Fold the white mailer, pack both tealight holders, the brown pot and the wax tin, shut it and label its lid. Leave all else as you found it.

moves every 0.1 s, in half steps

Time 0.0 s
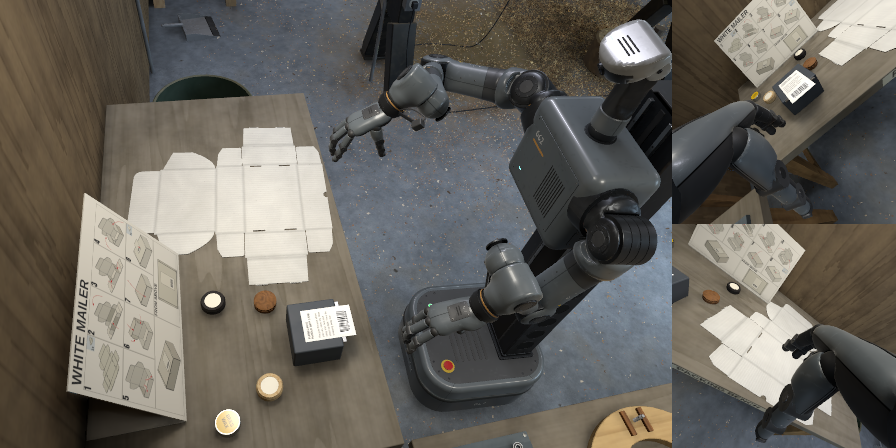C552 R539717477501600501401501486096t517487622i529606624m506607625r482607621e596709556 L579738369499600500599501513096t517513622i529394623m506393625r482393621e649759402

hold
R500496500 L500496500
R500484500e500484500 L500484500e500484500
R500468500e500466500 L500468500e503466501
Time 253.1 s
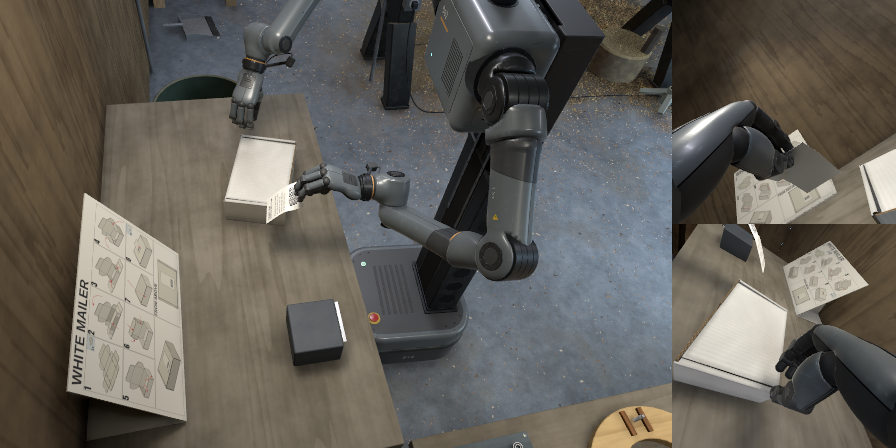C552 R469740527499600500467500405020t517529623i525565625m506565625r486565621e531646601 L503723452416554492554584506000t517459623i524446624m506445624r487449620e602688385

L442500598499524505500e434540538
L444502597499522505500e435536544
L447504598499520503500e438534549
L455508604500516500500e443538560
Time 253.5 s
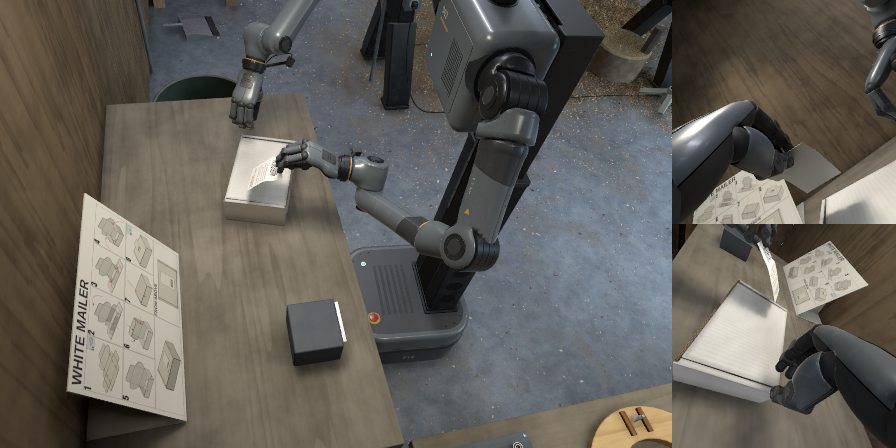C552 R469740527499600500467500405020t517529623i525565625m506565625r486565621e531646601 L491724473414551503551586498000t517459623i524446624m506445624r487449620e589696395

L466514607500510500500e451544574
L475516609e456542585
L478518611
L484512586
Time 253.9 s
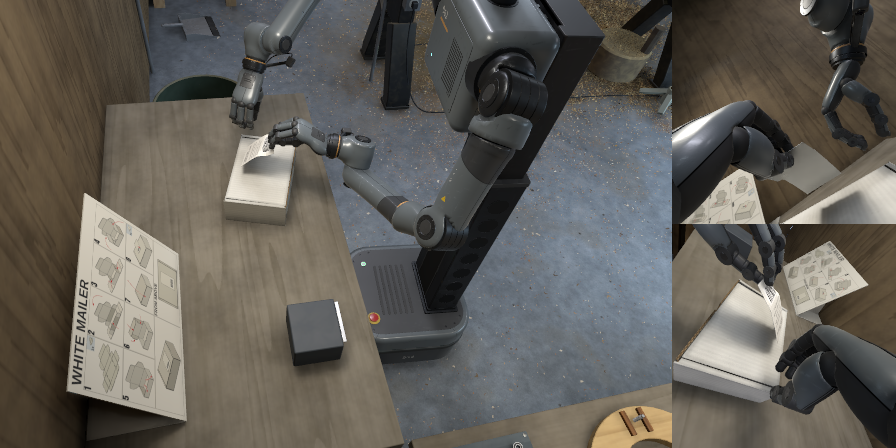C552 R469740527499600500467500405020t517529623i525565625m506565625r486565621e531646601 L485727497414551505551586497000t517459623i524446624m506445624r487449620e579705413

L493506542
hold
hold
hold
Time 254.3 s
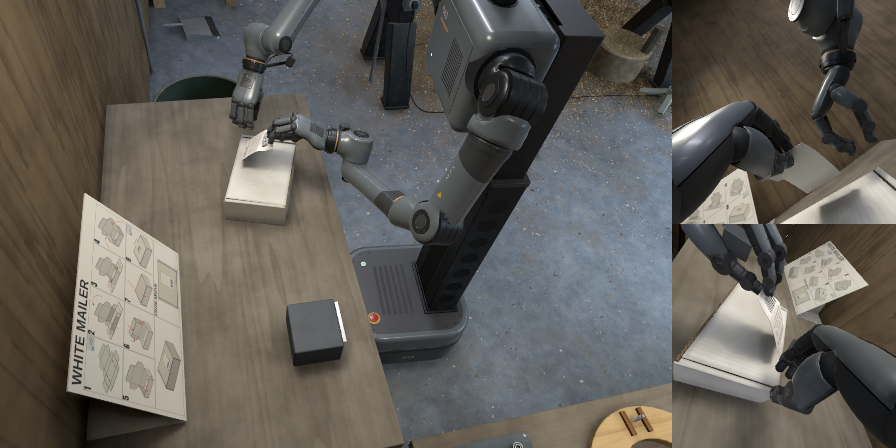C552 R469740527499600500467500405020t517529623i525565625m506565625r486565621e531646601 L485728499414551506551586497000t517459623i524446624m506445624r487449620e578707418

hold
L496520500500502500500
L493538497
L498544497500502500500
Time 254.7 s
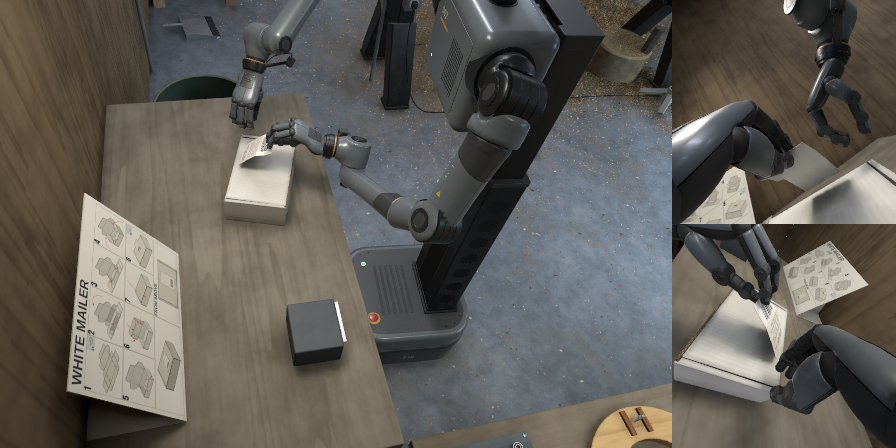C552 R469740527499600500467500405020t517529623i525565625m506565625r486565621e531646601 L484733499414551506551586496000t517459623i524446624m506445624r487449620e577706418

L505542497
L512538497
L517534501
L519532500
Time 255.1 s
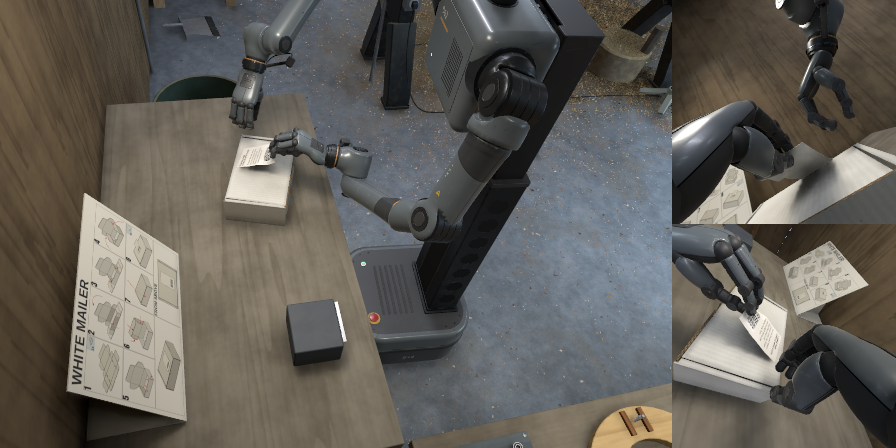C552 R469740527499600500467500405020t517529623i525565625m506565625r486565621e531646601 L487741499414551507551586496000t517459623i524446624m506445624r487449620e578707420

L516530500t501496499i500504499m500503498
L513526499
L511524498
L506514499
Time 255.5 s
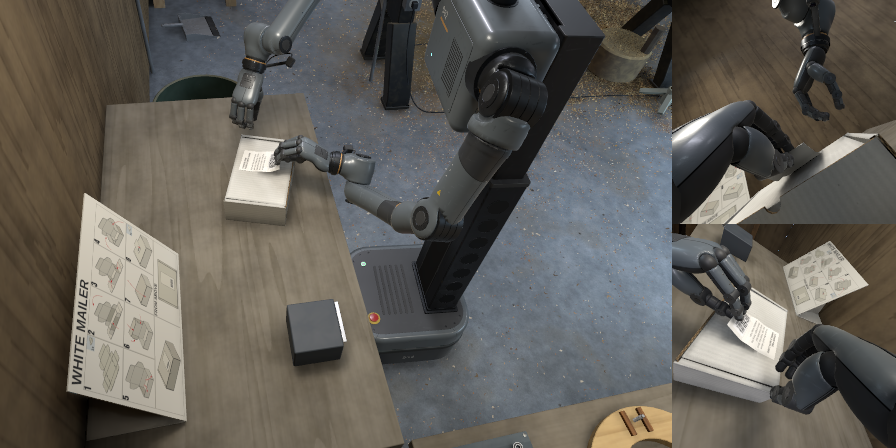C552 R469740527499600500467500405020t517529623i525565625m506565625r486565621e531646601 L489747498414551507551586496000t517459623i524446624m506446623r487449620e579708421

hold
hold
R503508463
R507516426502502499500
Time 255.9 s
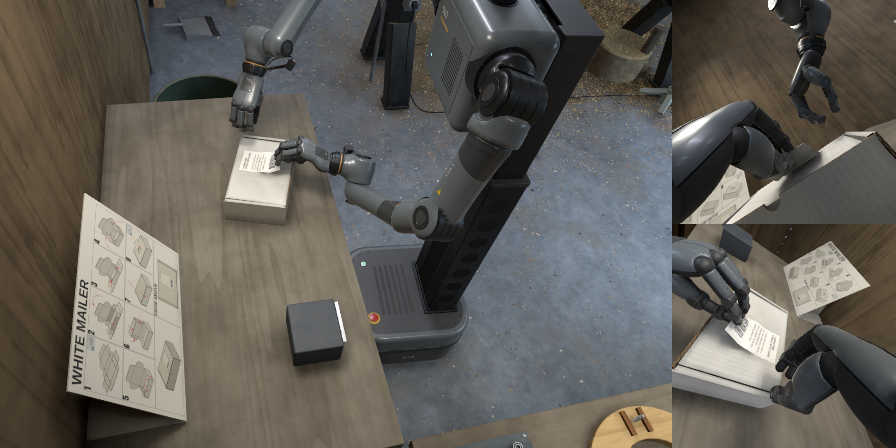C552 R469742522500600500467500406020t517529623i525565625m506565625r486565621e530646600 L489747498414551507551586496000t517459623i524446624m506446623r487449620e579708421

R507520411
R507522411500502500500
R509528415498502501500 L500500500
R511532426
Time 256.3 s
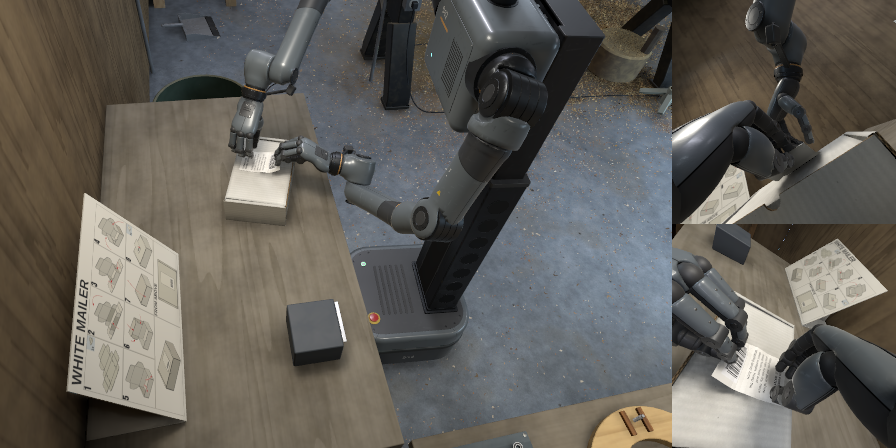C552 R471747503500600500466500406020t517529623i525565625m506565625r486565621e523653589 L489747498414551507551586496000t517459623i524446624m506446623r487449620e579708421

R508530455
R503524482e494514483
R501520497
R499516503
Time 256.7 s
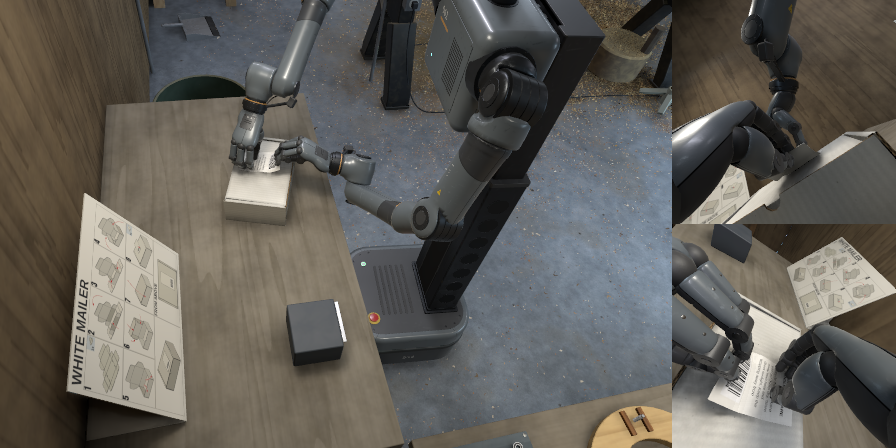C552 R471751499500600500466500406020t517528623i525565625m506565625r486565621e521657584 L489747498414551507551586496000t517459623i524446624m506446623r487449620e579708421

R502516503
hold
Rt499500501
hold
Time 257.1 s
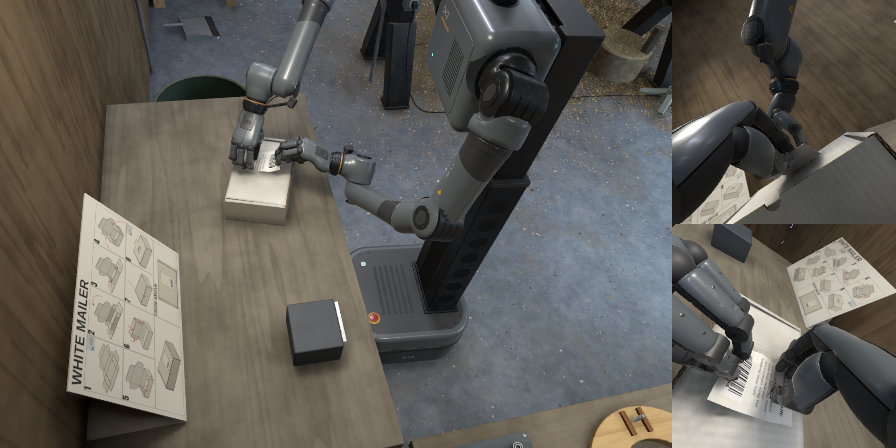C552 R471751499499600500466500406020t517528623i525565625m506565625r486565621e521657584 L490746498414551507551586496000t517459623i524446624m506446623r487449620e579708421

Lt501496499m500501500
R500520504 Lt500499500i500501500
R502524503 Lt500501500i500499500m500499500r500499500
R507524503 Lt500501500i500498500m500499500r500498500
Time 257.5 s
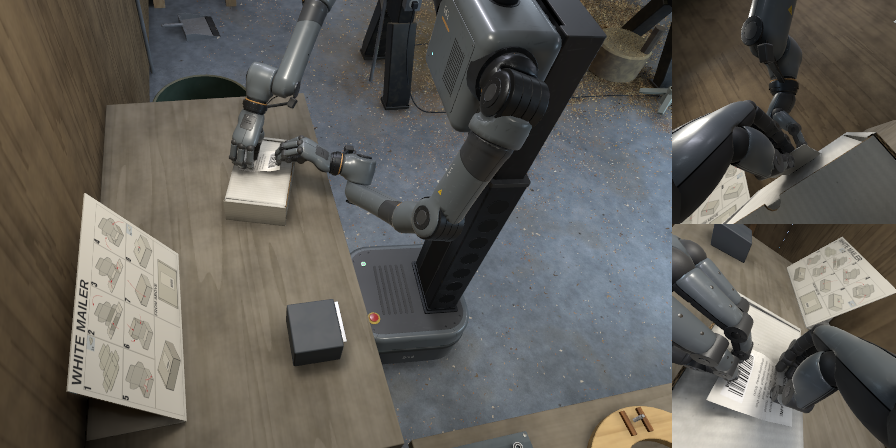C552 R471751499499600500466500406020t517529624i525565625m506565625r486565621e521657584 L490746498414551507551586496000t517461624i524446624m506445624r487448620e579708421

R514524503 Lt500502500i500498500m500497500r500497500
R518524503 Lt500503500i500497500m500497500r500497500
R523524503 Lt500507500i501494500m500494500r499493500
R525524503t503499500 Lt500510499i501493500m500494500r499490500
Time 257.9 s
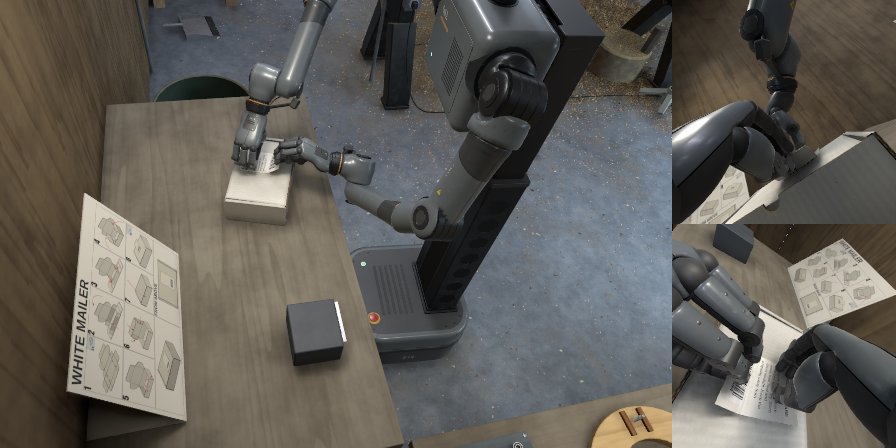C552 R473751499499600500466500406018t513530623i525565624m506565625r486565621e522658586 L489747498414551507551586496009t517466624i525441624m506440623r486443620e579708421

R524524504 Lt500509500m500495501
R518524503t506497501 L503500498t500507500m500497501
L506500499
Rt506496502 L507500500i500499500
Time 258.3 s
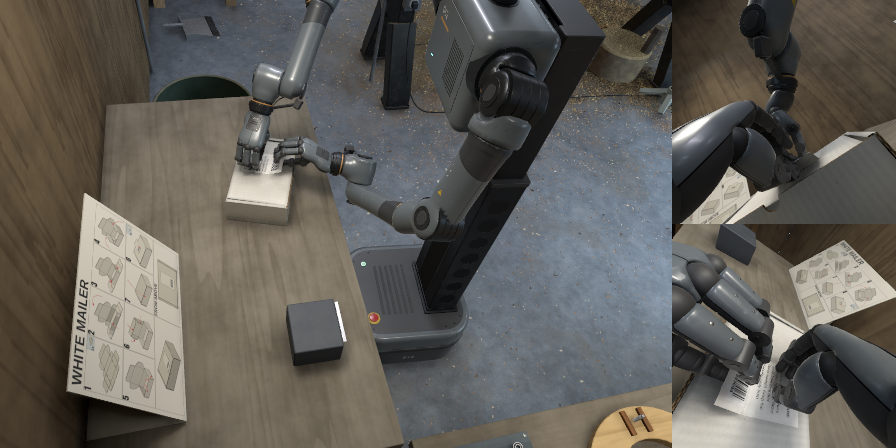C552 R475751499499600500466500406018t515530623i525565624m506565624r486565621e523659587 L490747498414551507551586496022t517475624i525437624m506436624r486436620e579708421

Rt506496502 L509500499t500499499
Rt506495502 L511500498t500497499
L512498500
L512498500t500496499
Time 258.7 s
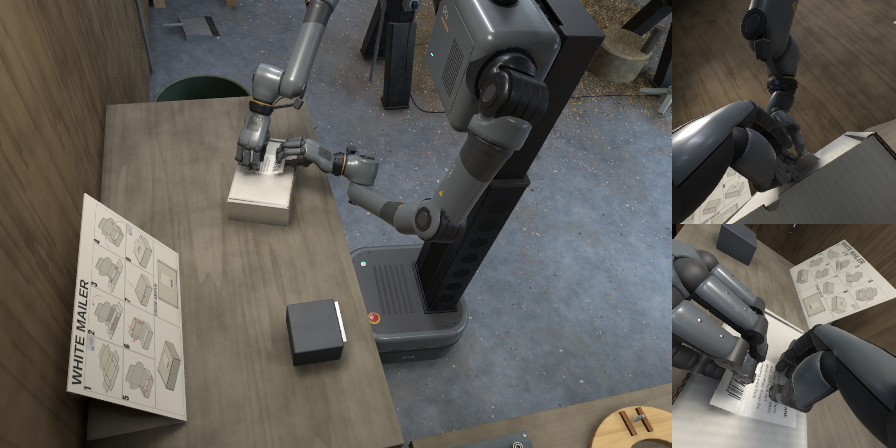C552 R475751499499600500466500406019t519529624i525565625m506565625r486565621e523659586 L492747498414551507551586496022t517475624i525436624m506436624r486436620e580708421

Rt502496501 L509500499t500495499
Rt501496501 L509500499t500495499
Rt500496501 L509498499t500495499
Rt499496501 L512498500t500495499
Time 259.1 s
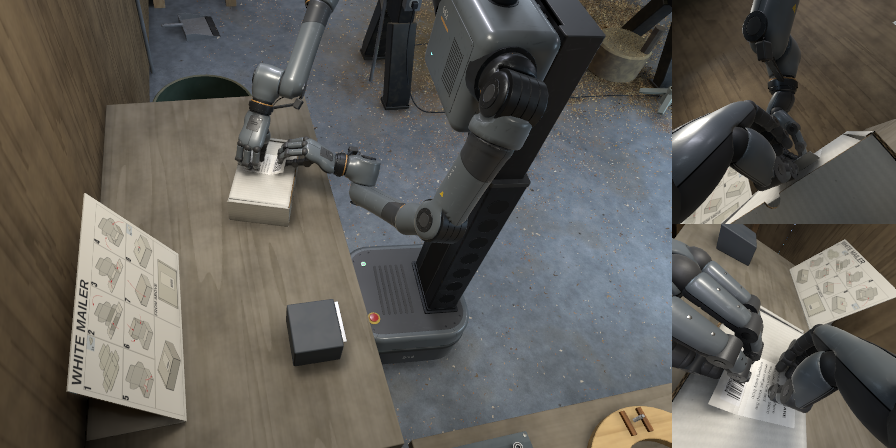C552 R475751498499600500466500406020t520529624i525565625m506565625r486565621e523658586 L493747498414551507551586496019t517471623i525436624m506436624r486436620e581708420

Rt498496500 L512498500
Lt500499500
Rt499496501 Lt500501501
Rt499496501
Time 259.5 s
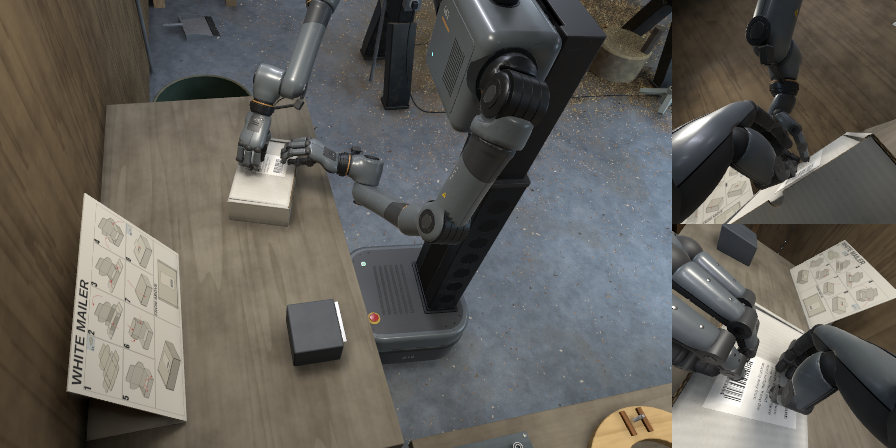C552 R476751498499600500466500406020t518528623i525565624m506565624r486565621e523659586 L495746498414551507551586496017t517470623i525436624m506436624r486436620e582708420

Rt499501500i500499500m500499500 Lt500501501
Rt500507498i500495499m500498499
Rt500512497i499493498m500496499
Rt500511497m500497499
hold
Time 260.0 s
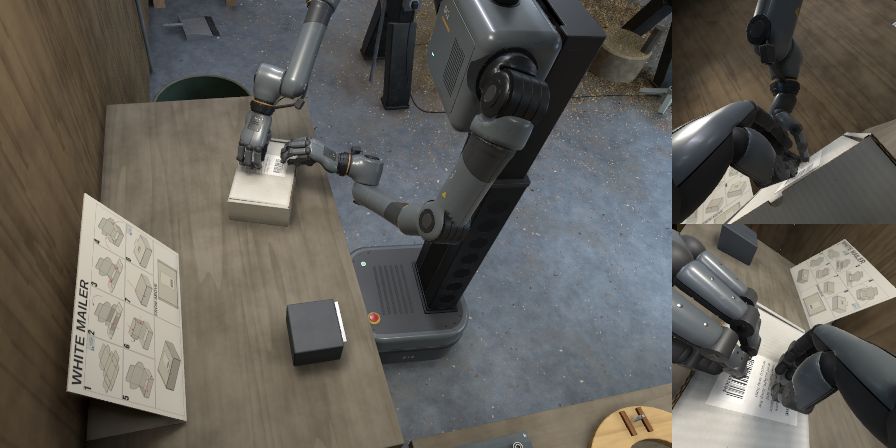C552 R476752499499600501466500406011t518532622i525559623m506562623r486565621e523659587 L495746498414551507551586496017t517470624i525436624m506436624r486436620e582708420

Rt500506499i500500501 L495504499
Rt500502500i500502501m500501501 L492504498
R499520498t500501501i500503501m500502501
Rt500500501i500504501 L495502499
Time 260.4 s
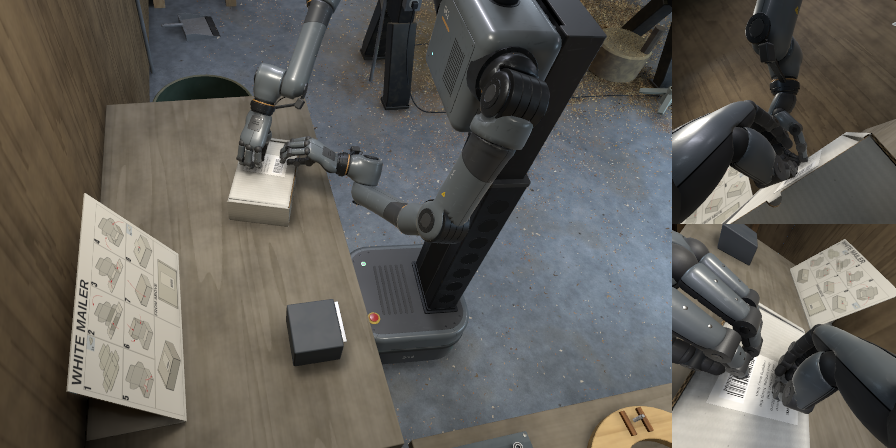C552 R476752499499600500466500406009t517534622i525558623m506561623r486565621e523659587 L494747498414551507551586496017t517470624i525436624m506436624r486436620e581708420

Rt500499501i500505501m500503501
Rt500499501
R499522503t500498501i500503501 L501502497
Ri500503501m500502501 L511502498
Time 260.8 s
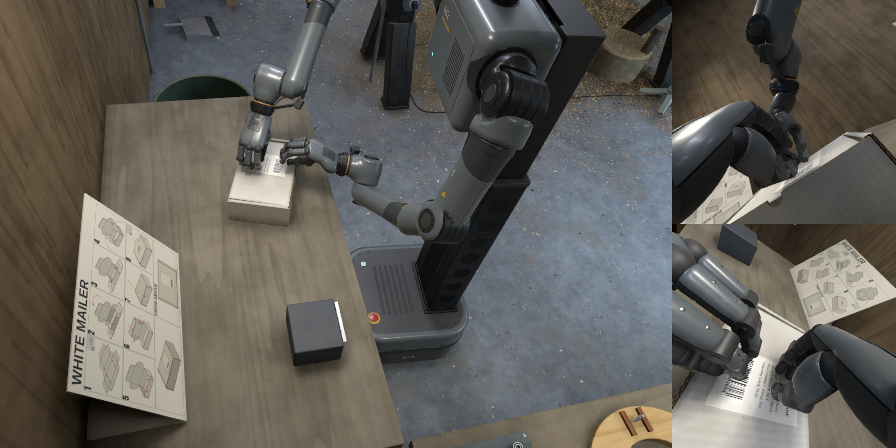C552 R476752499499600500466500406013t518532622i525562624m506563624r486565621e523659587 L495746498414551507551586496017t517470624i525436624m506436624r486436620e581708420

Rt499498501 L524500497
L539498495
R505522501 L554494489
R515522502 L566488474501500502500
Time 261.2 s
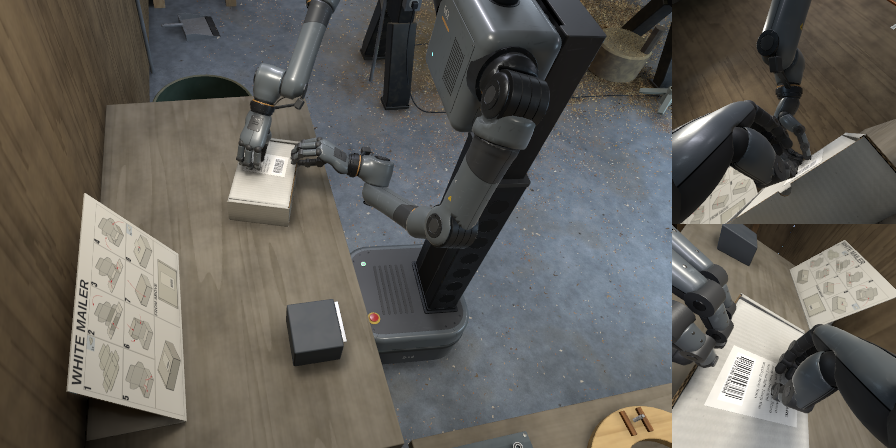C552 R476751499499600500466500406014t517532623i525562624m506563624r486565621e523659587 L503745497414551507551586496017t517470624i525436624m506436624r486436620e587708416

R527522502t500498501 L559490450
R533522501 L529498424500500504500e517472436
R538520501 L503506405501500506500e502462433
R539520502 L488508395501500506500
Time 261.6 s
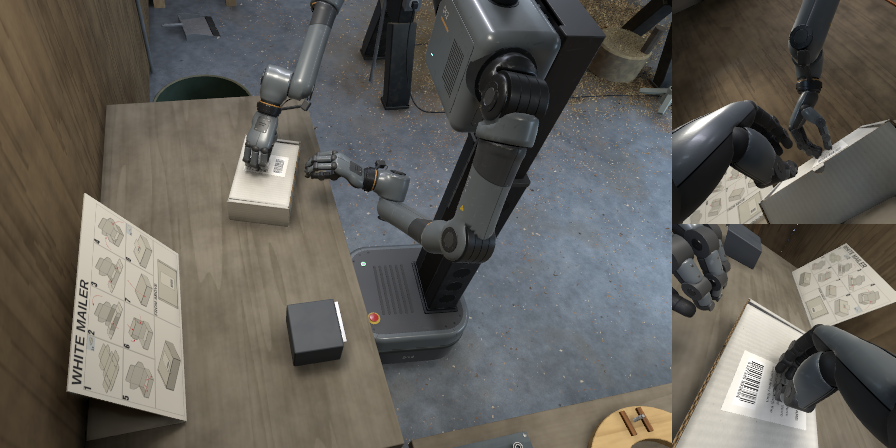C552 R481752498499600500466499406013t514533622i525563624m506564624r486565621e525661589 L511744482413549507549587496017t517470624i525436624m506436624r486436620e591703403

R542520503 L486510396500500504500
R544520504 L489510397500500504500
R546520503 L491508396500500504500
R543520502t502496501 L489508397499498505500
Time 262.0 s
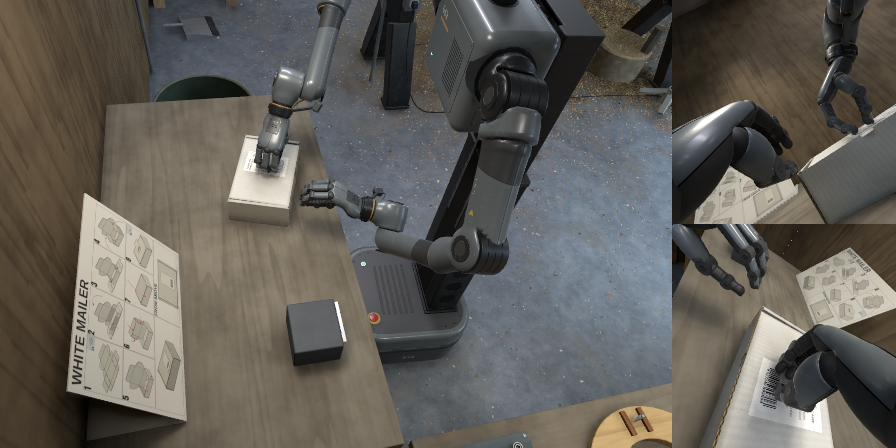C552 R488752497499600500466499406014t515533622i525563624m506564624r486565621e529664593 L509746459411546508546589496017t517470624i525436624m506436624r486436620e592693391

R539520502 L490508415500498504500
R528522504 L494506452
R519522505
hold
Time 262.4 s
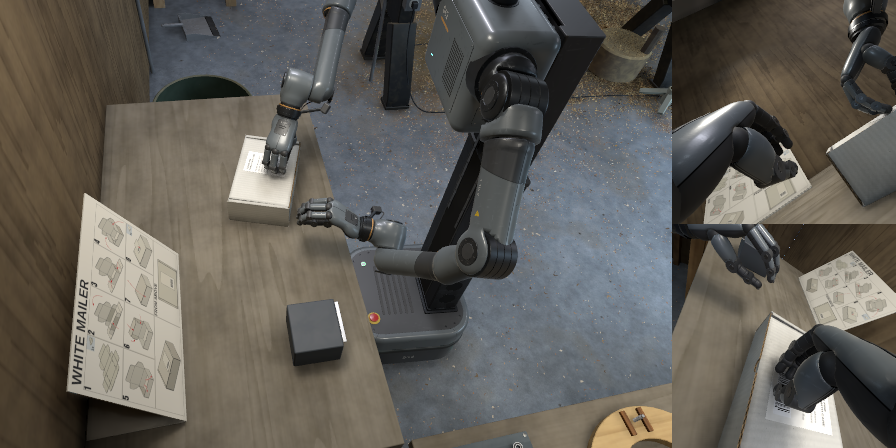C552 R493752497498600500466499406014t514533622i525563624m506564624r486565621e532667595 L508747448410544508544590497017t517470624i525436624m506436624r486436620e593689387

hold
hold
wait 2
L500500500
L503500501
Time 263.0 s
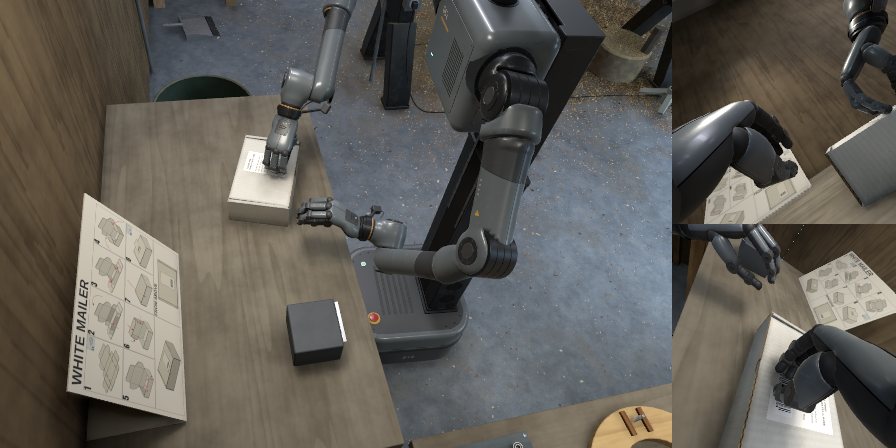C552 R493752497498600499466499406014t514533622i525563624m506564624r486565621e532667595 L508747448410544507544590497017t517470624i525436624m506436624r486436620e593689387

hold
L500500500
hold
hold
R510506505t502495501i500502500m500502500r500501500
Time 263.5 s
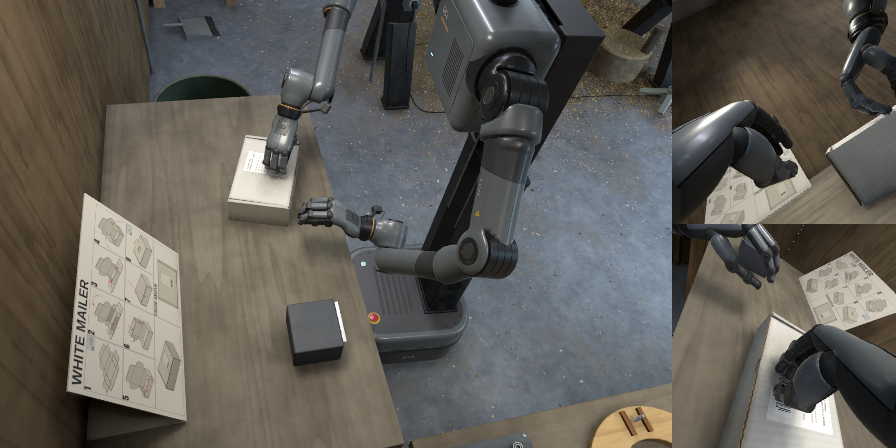C552 R493752497498600499466499406014t514533622i525563624m506564624r486565621e532667595 L508746448410544507544590497017t517470624i525436624m506436624r486436620e593689387

R509488506t502489502i501509501m500508501r499507500
R499454505t501481502i502517501m500515501r499512500
R493422511500504500500t501480500i502519500m500517500r498517500
R494426536500512500500m500513499e515446540
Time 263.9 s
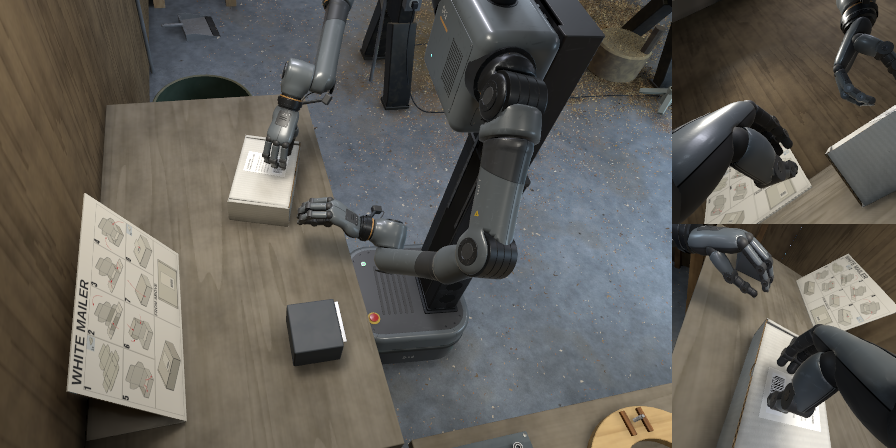C552 R493743499499600500465500406045t517516624i526579625m506578625r485577621e532661598 L508746448410544507544590497017t517470624i525436624m506436624r486436620e593689387

R495448566500520500500t500492499r499508500e534450552
R498468585499524498500m500503500
R500480593499526498500
R500484596500526500500
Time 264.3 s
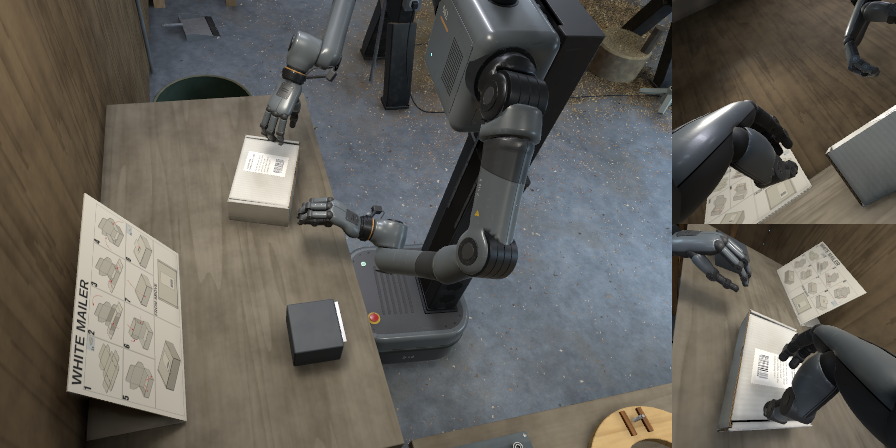C552 R493734515500600499449499414060t517508623i527585625m506585625r484584621e542651610 L508746448410544507544590497017t517470624i525436624m506436624r486436620e593689387

R500486593502526499500
R499486592502526499500
R499484592500526500500
R499484592500526500500
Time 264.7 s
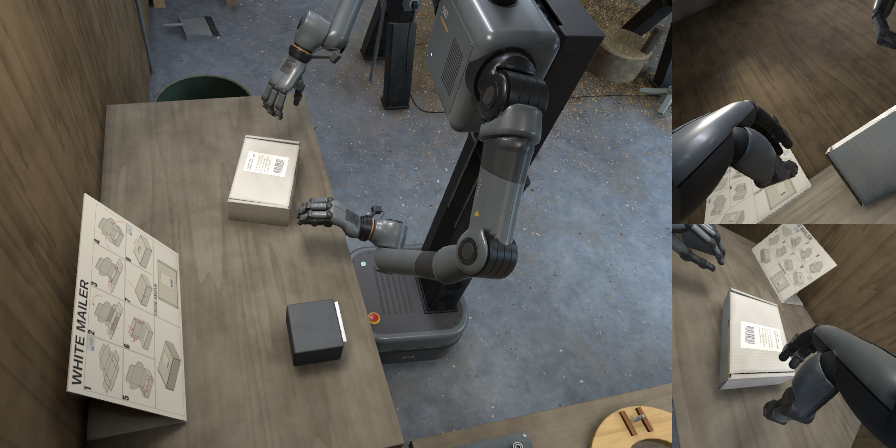C552 R493731535499600500433499425060t517508623i527585625m506585625r484585621e555642618 L508746448410544507544590497017t517470624i525436624m506436624r486436620e593689387

R499486587500526500500
R501492556500516500500
hold
hold
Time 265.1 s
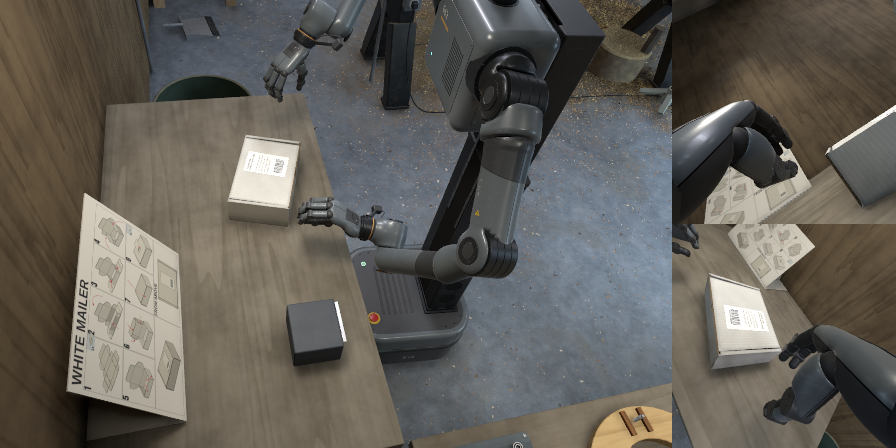C552 R493729547499600500425499434060t517508623i527585625m506585625r484585621e563635621 L508746448410544507544590497017t517470624i525436624m506436624r486436620e593689387

hold
hold
hold
hold
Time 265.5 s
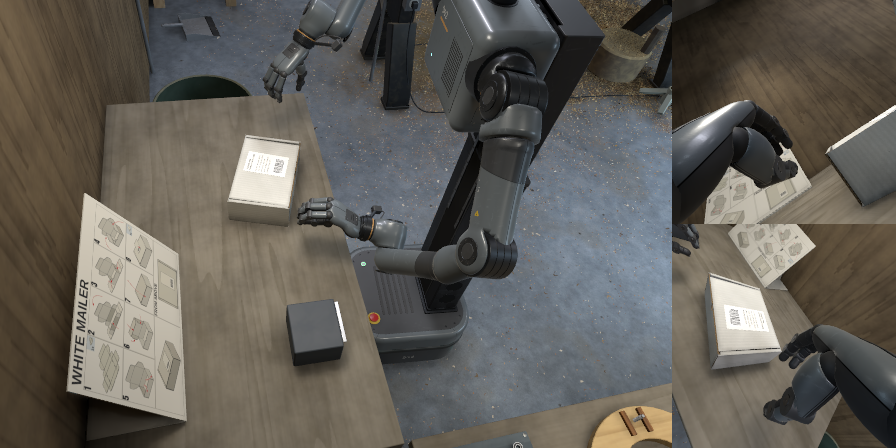C552 R493729547499600500425500434060t517508623i527585625m506585625r484585621e563635621 L508747448410544507544590497017t517470624i525436624m506436624r486436620e593689387

hold
hold
hold
hold
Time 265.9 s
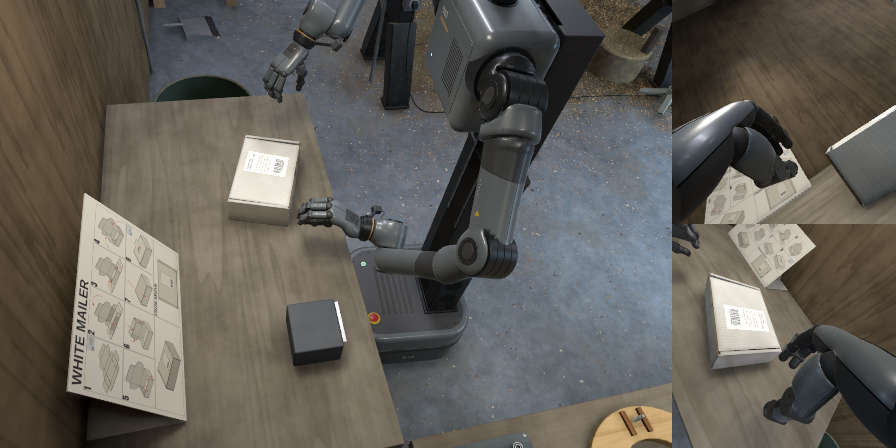C552 R493729547499600500425500434060t517508623i527585625m506585625r484585621e563635621 L508747448410544507544590497017t517470624i525436624m506436624r486436620e593689387

hold
hold
hold
hold
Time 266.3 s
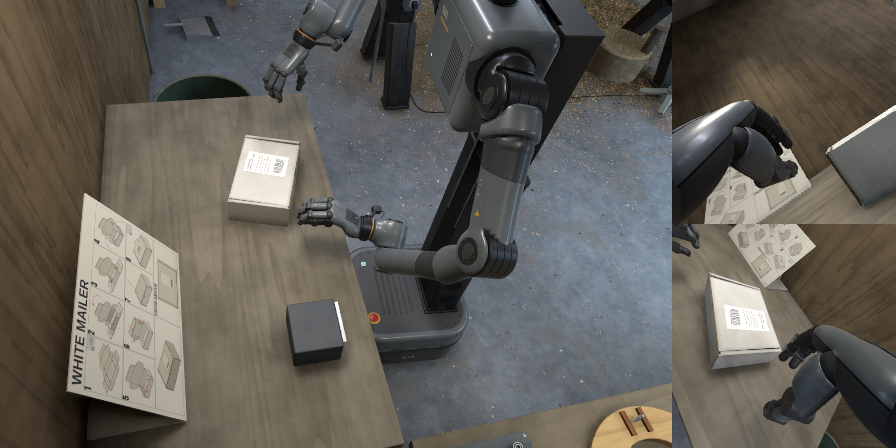C552 R493729547499600500425500434060t517508623i527585625m506585625r484585621e563635621 L508746448410544507544590497017t517470624i525436624m506436624r486436620e593689387

done
